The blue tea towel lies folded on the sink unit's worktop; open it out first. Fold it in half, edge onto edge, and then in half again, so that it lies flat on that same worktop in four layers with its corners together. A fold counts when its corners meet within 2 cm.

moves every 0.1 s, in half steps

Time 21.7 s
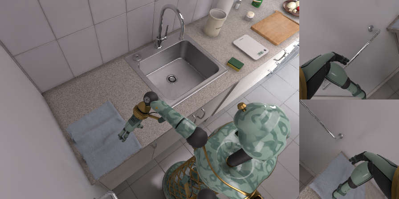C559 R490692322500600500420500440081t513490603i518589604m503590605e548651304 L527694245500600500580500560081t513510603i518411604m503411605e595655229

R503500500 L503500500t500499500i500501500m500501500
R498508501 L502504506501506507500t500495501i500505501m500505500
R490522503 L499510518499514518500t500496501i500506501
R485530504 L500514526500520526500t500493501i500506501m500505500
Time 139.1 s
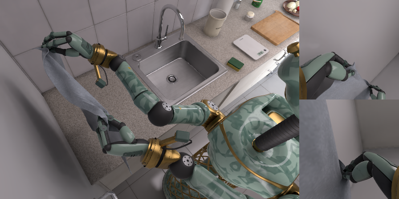C559 R436590341401501488499400500000t512532604i518539605m504537605e515620309 L479591292445481581581513557000t514460602i519454607m504469601e570617245

hold
hold
hold
hold
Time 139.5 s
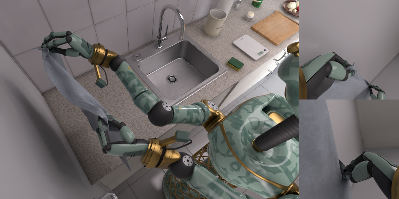C559 R436590341401501488499400500000t512532604i518539605m504537605e515620309 L479591292445481581581513557000t514460602i519454607m504469601e570617245

hold
hold
hold
hold
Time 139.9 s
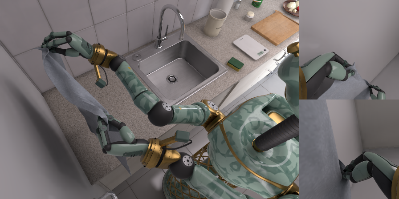C559 R436590341401501488499400500000t512532604i518539605m504537605e515620309 L479591292445481581581513557000t514460602i519454607m504469601e570617245

hold
hold
hold
hold
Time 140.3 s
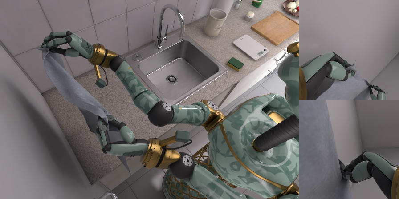C559 R436590341401501488499400500000t512532604i518539605m504537605e515620309 L479591292445481581581513557000t514460602i519454607m504469601e570617245

hold
hold
hold
hold
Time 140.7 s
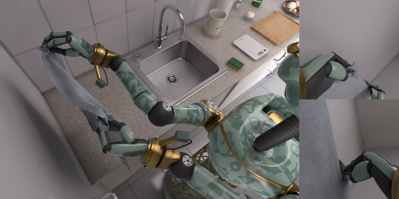C559 R436590341401501488499400500000t512532604i518539605m504537605e515620309 L479591292445481581581513557000t514460602i519454607m504469601e570617245

hold
hold
Re490514503
Re477536500
R506498501e469558499
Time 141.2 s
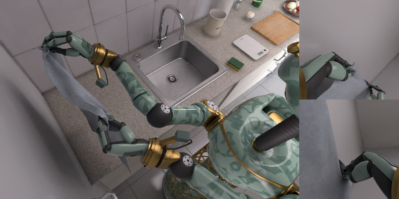C559 R436590342401501488499400500000t512532604i518539605m504537605e513623308 L479590292445481581581513557000t514460602i519454607m504469601e570617245

Re465568504
R504500499500500503500e467568513
Re472568519
Re473568531
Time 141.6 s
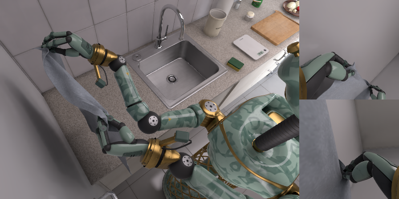C559 R436590342401501488499400500000t512532604i518539605m504537605e507637310 L479591292445481581581513557000t514460602i519454607m504469601e570617245

Re478566537
Re482560545
R508498501e486552547 L510502500
R529502521500498497500e492530539 L524506514499506498500
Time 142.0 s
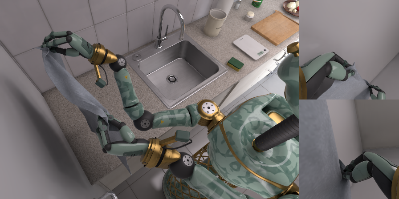C559 R436590342401501488499400500000t512532604i518539605m504537605e503650318 L479590292445481581581513557000t514460602i519454607m504469601e570617245

R556506545502496493500e494508535 L543510532498514497500
R574506559503494490500e495496539 L556510543496516495500
R578506564503494490500e497492548 L558508546496516495500
R575508563503494490500e501492553 L555510548498518494500
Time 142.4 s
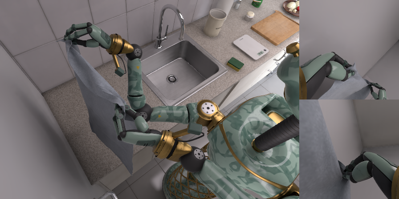C559 R449592353402507484493400498000t512532604i518539605m504537605e503650327 L489592301454484587587511548000t514460602i519454607m504469601e573614242

R571510562501494489500 L551512546498518494500
R570510560501494489500 L550512545496518495500
R570510557503494490500 L552512543495518494500
R575510553501496492500e515486562 L556512540495516494500
